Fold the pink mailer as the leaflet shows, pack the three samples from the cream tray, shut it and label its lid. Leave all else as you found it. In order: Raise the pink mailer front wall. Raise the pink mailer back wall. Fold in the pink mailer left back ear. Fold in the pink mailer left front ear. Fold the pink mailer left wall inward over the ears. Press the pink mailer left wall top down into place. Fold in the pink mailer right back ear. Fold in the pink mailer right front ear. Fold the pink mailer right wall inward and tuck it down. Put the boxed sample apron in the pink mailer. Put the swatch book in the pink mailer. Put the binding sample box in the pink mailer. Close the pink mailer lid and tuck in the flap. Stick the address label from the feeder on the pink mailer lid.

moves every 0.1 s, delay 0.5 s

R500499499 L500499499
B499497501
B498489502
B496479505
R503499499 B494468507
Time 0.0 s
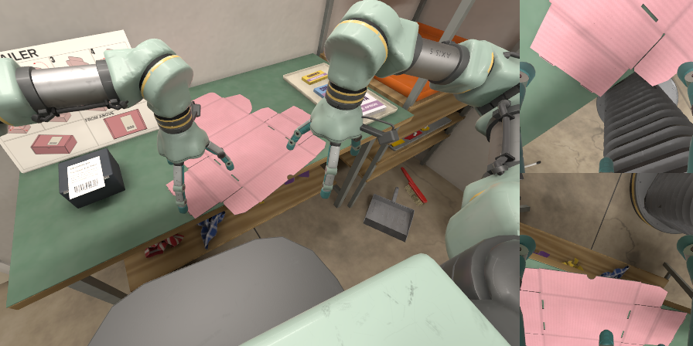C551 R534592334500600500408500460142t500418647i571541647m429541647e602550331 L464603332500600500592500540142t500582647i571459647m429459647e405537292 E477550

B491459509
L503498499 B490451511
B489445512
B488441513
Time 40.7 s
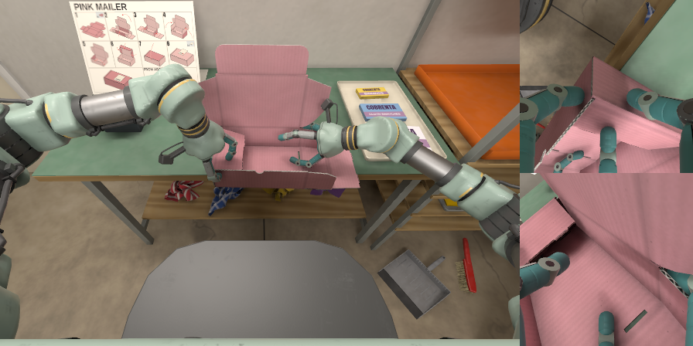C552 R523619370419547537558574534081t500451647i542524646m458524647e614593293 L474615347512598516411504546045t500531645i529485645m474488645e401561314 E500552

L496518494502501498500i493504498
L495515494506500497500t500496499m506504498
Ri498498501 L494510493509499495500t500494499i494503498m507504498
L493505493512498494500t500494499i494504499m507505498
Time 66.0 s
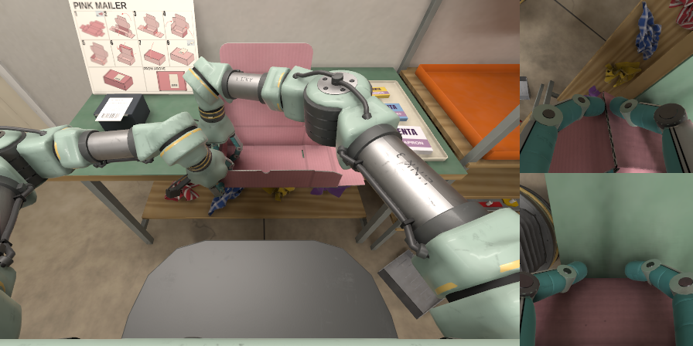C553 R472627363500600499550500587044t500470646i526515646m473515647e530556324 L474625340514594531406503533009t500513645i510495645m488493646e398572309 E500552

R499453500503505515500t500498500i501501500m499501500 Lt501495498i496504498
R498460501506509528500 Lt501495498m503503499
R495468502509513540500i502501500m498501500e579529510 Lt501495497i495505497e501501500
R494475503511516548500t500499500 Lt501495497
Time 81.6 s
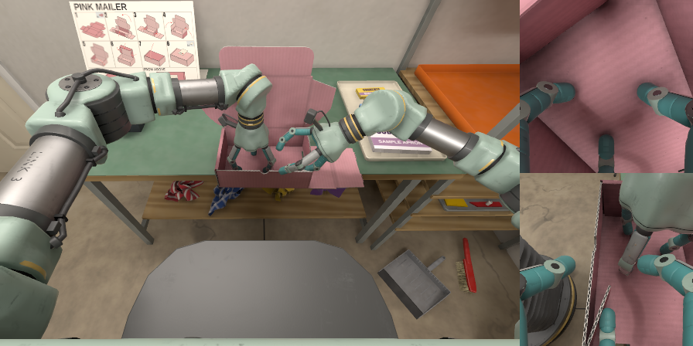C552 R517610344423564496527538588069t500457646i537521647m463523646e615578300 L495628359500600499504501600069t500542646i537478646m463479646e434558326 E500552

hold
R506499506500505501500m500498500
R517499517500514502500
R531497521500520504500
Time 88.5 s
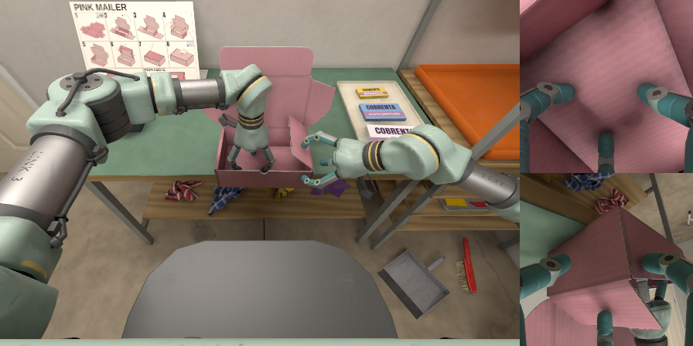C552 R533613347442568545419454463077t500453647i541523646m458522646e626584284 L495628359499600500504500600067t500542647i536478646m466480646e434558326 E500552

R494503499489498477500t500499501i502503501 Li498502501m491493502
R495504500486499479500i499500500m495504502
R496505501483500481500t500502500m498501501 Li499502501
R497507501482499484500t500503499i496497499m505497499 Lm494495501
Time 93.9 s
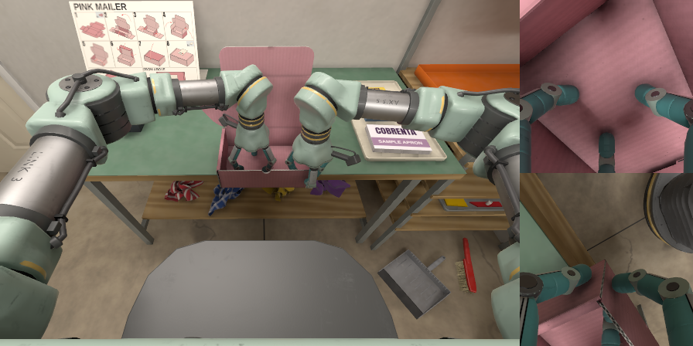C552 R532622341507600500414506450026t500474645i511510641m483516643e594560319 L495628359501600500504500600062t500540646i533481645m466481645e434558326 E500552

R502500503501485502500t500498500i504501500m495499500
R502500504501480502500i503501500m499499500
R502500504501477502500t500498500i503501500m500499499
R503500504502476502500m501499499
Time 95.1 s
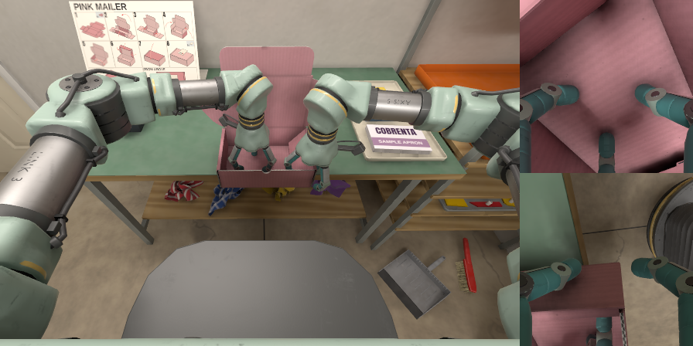C552 R533623344501600506442506418061t500463647i532518646m461519646e598558317 L495628359500600500504500600062t500540646i533481645m466481645e434558326 E500552

R497502503t500493502i507505502
R498500501504500501500t500495501
Rt500499500i499500500
R500499500t500508498i490494497m508495497
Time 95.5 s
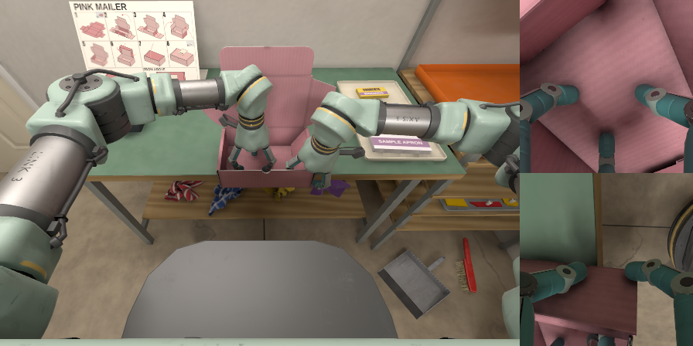C552 R533626348497597525450520416047t500471645i526514645m468519646e602561314 L495628359500600500504500600062t500540646i533481645m466481645e433558326 E500552

Rt500517495i480489493m517490493
Rt500523492i473485488m526485488
Rt500516495i480491492m519489492
Rt500509497i489498497m510494497
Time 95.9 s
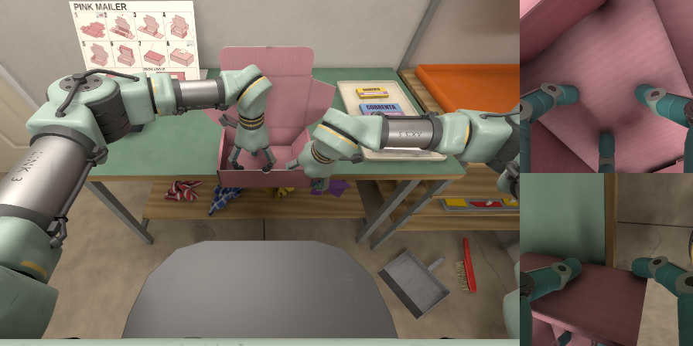C552 R533626349494593536450529418057t500463647i532519647m470518647e603563313 L495628359501600500504500600062t500540646i533481645m466481646e433558326 E500552

Rt500507498i494503500m508494498
R498498499t500505499i497505501m505495499
R498498499t500511496i489501497m513490494
Rt500516494i483497493m518487490
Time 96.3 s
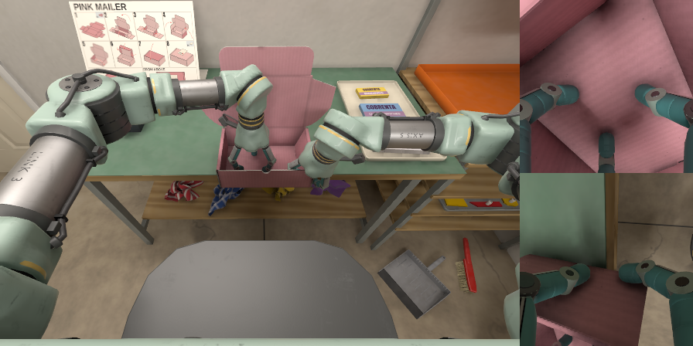C552 R533627349494593536450529418032t500474644i520508643m479513643e604564313 L495628359500600500504500600062t500540646i533481645m467481645e433558326 E500552

Rt500515494i483498493m518487491
R498498499t500519491i478495489m523483486
R498498499t500519490i477494488m525482484
R499498499t500522490i474493487m527481483
R498497499
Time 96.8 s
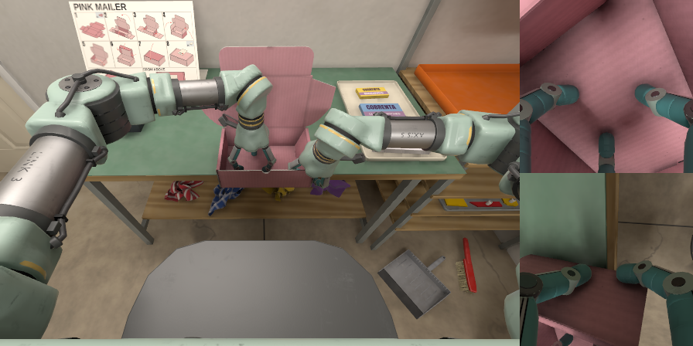C552 R533626350494593536450529418031t500475645i520508644m479513645e604564312 L495628359500600500504500600062t500540646i533481645m467481645e433558326 E500552

hold
R496495499t500515493i480497490m519486487
R497495499m520486486
hold
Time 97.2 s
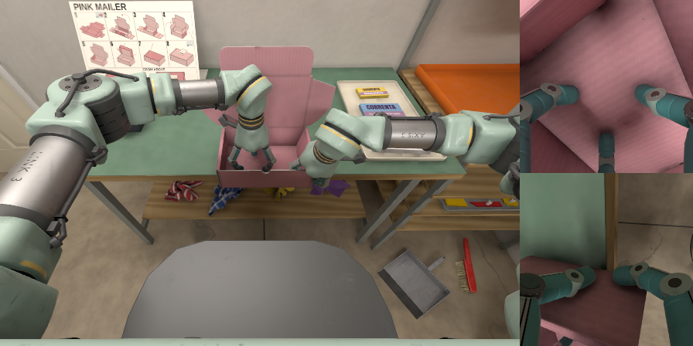C552 R534626349495593536450529419023t500480643i516506643m482510643e604564312 L495628359500600500504500600062t500540646i533481645m467481645e433558326 E500552

R497495500t500516492i479497489m522485484
Rm523484483
Ri479498488
Ri479498488m523483481
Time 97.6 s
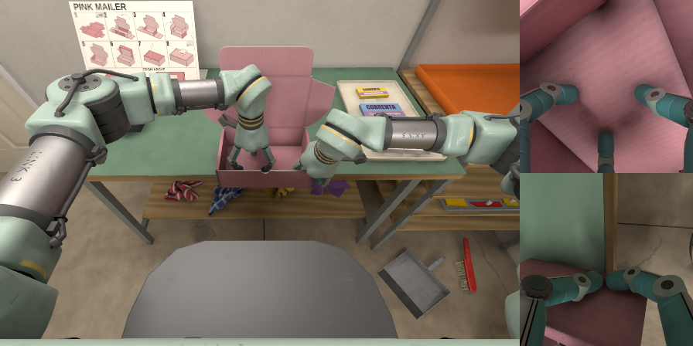C552 R534627349495593536450529419008t500487642i510503641m489506642e605564312 L495628359500600500504500600062t500540646i534481645m467480645e433558326 E500552

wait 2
Rt499512493i483502492m517486487 L498494498
R498497500t499509496i487505495m514487491 L499479498501501500500
R499498499t499506497i490507497m511488492 L505463499506508500500
Rt499502499i495509499m508490494 L514450500513517499500t500499500i499500500m501501500
Rt499499500i500508501m505493496 L524448500521528499500t500496499i494503499m506504499
R501499498t500500499i497500499m508496497 L532452502527537498500t500497500i497501500m503501500
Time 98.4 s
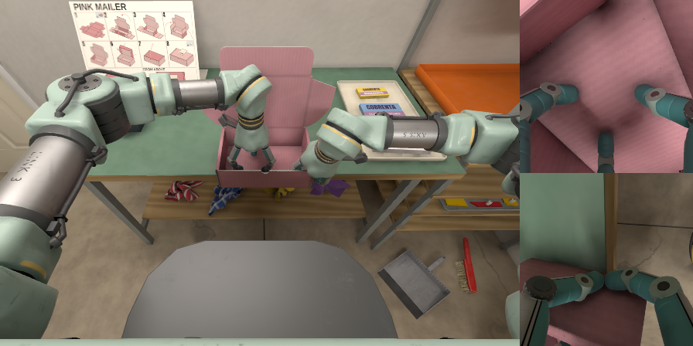C552 R534626349495593536450529419006t500488643i509502642m488507643e605563312 L495628359500600500504500600062t500540646i534481645m467480645e433558326 E500552

Rt500501499i496498498m509495496 L537461503531544498500t500497499i496502499m504502499
R500500500t500500501i499500500m506497498 L540470504534547498500t500498500i499501500m501500500
Rt500500501m505497498 L541476504535549497500i497502500m503502500
L541479504536550497500t500495500i493504499m507504499
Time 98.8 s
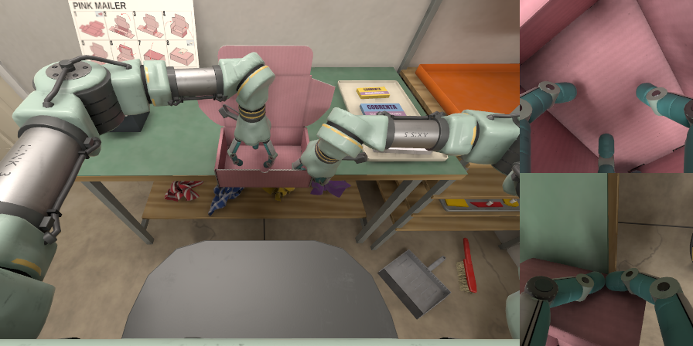C553 R534626349494593536450529418007t500489643i508504642m487507644e606563311 L497619358501600506511494599067t500541647i536480647m464479647e433551325 E500552

Ri499502500 L540481505536550497500t500501500i500500501m500500501
R499499499 L539484505535549497500t500497500i496502499m504502499
L538486506534548497500t500498501i500500501m499500501
Rm505498498 L538488506534547497500t500498500i497501499m503502499
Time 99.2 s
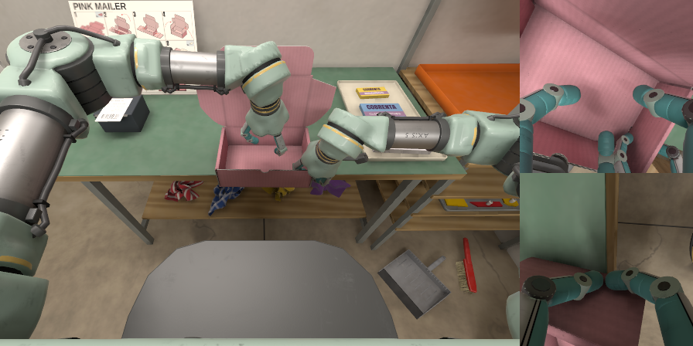C552 R535626349494593536450529418009t500487643i509503642m487507645e605563311 L508606361512593535553464577058t500538646i532482646m469482646e433542325 E500552

Ri499502500 L538489507534547497500t500495499i493504498m507504498
L536492507533545496500t500499500i500500501m501500500
Rt500499500 L529502505526536497500t500497500i497502500m503502500
L520513503519526497500t500499501i502499502m498499502
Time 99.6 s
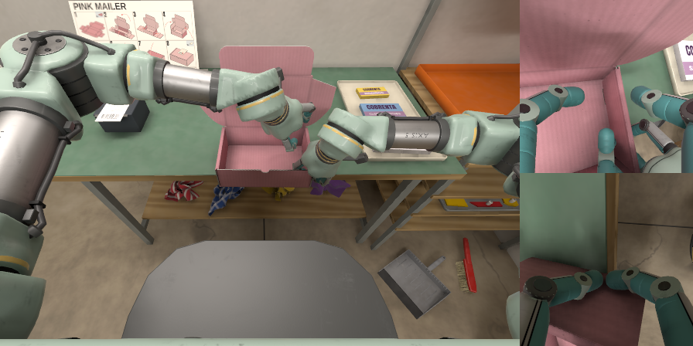C552 R535626349494593536450529418009t500487644i509503643m487508645e606563311 L523599364541573555580442517052t500536646i529483646m472483646e430544325 E500552

L511514501511515498500t500498500i498501500m502501500
Lt500494499i493504498m507504498
Lt500499500i501500500m499499500
Lm497498501
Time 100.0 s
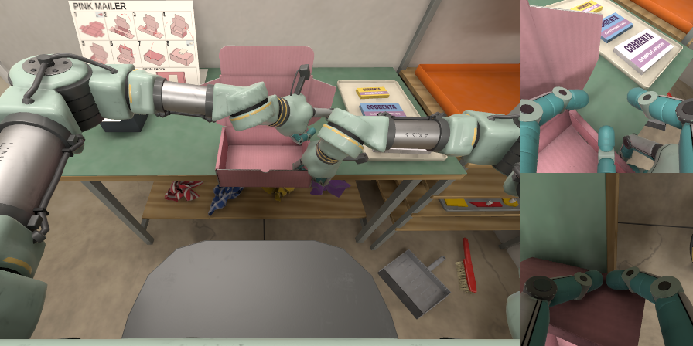C552 R535626349494593536450529418009t500487644i510503643m487508645e606563311 L537595366571551548570446453042t500531646i524486645m476486645e427551325 E500552

Lt500503501
hold
hold
hold
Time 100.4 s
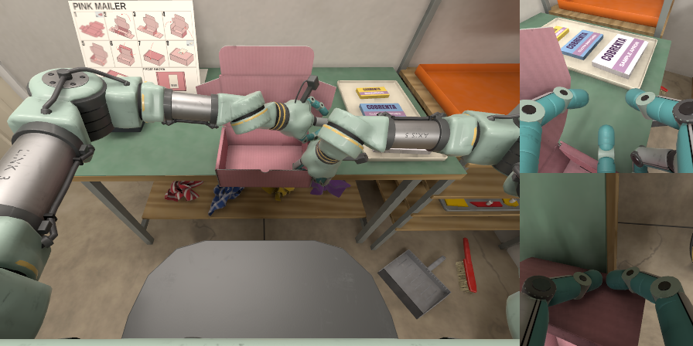C553 R535626349494593536450529418010t500487644i510503643m487508645e606563311 L542599367582542538555455430039t500529646i524486646m477487646e429556325 E500552

L498498499
R500499498
hold
hold
hold
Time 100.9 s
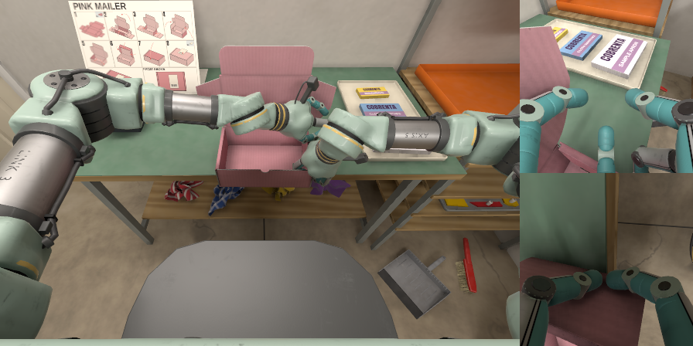C553 R535626349494593536450529418010t500487644i510503643m487508645e606563311 L543599367583542538555455430043t500530647i526486646m475485647e429556325 E500552

L499506500
L499512501
L499516501e502517499
L498514500e502518499
L498512499e499517498
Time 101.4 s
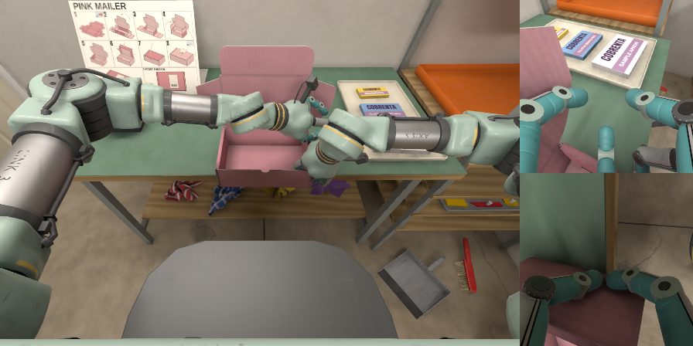C553 R535626349494593536450529418010t500487644i510503643m486508645e606563311 L542599367583542538555455430043t500530647i526486646m475485647e428556325 E500552

L497514499e500518498
L498517500m493496501
R499499500t500502500i498501500m506497498 L498518500m489494502
L499517500m485491504
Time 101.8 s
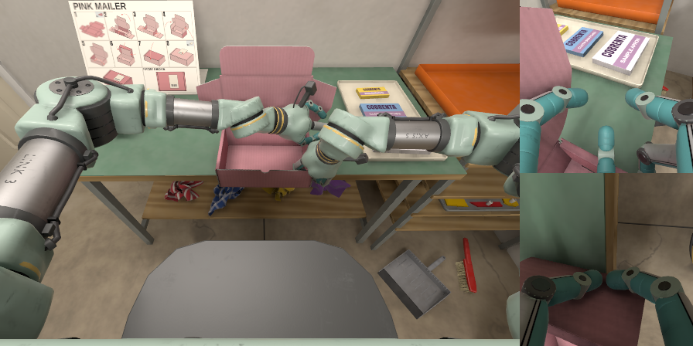C553 R535626349494593536450529418010t500487644i510503643m486508645e606563311 L542602368583542538555455430042t500530647i526486646m476486646e429559325 E500552

Rt500503499i497500499m507496496 Lm480488505
Rt500504498i495500498m509495495 Lm477485506
Rt500505498m510495495 Lm473483506
Ri495500498 Lm470481506
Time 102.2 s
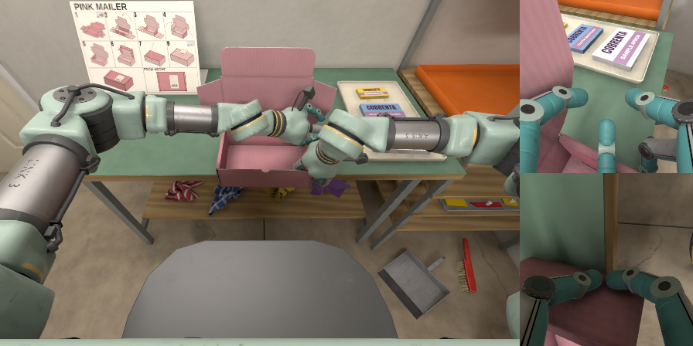C552 R535626349494593536450529418010t500486644i510503643m486507645e606564312 L542604368582542538555455430034t500530647i526486646m486493643e428562325 E500552

Lm467479506
Rt500510495i488495493m517490490 L500508500m465478506
Rt500518489i479490484m526485480 L500498500m464477505
Ri478490483m527485479 L499488500m463477503
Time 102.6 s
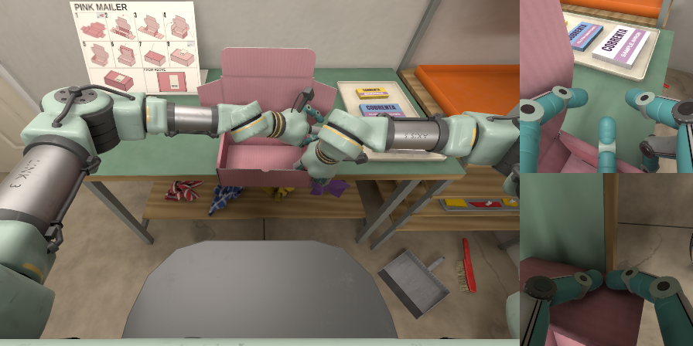C552 R535626349495593536450529418009t500487644i509503643m487507645e606564312 L541605368582543538555456430033t500530647i526486646m488494642e428562325 E500552

Rt500519489i479491485m528484479 L499479500m465478501
L497473499m471482499
R500498499500500499500 L497468498m480488499
R500498502t500512493i484496490m518485486 L488467495496496500500m492496499
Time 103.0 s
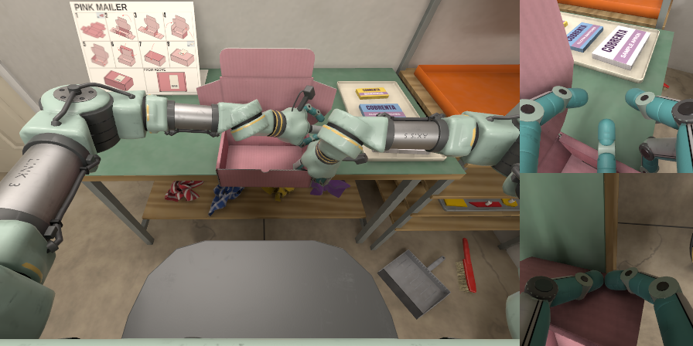C552 R535626349494593536450529418006t500488644i508501642m487507645e606564312 L541604369582543537555456430037t500530647i526486646m483491645e428562325 E500552

R500498509500501499500t500511494i485498492m516485488 L471470490487488502500m516511500e480465495
R500498515500502500500 L453478485476479504500t500499500i499500500m504504499
R499499520m516485488 L439485482466471506500m507505499
R499499522500502500500 L432491480459465507500m508505499
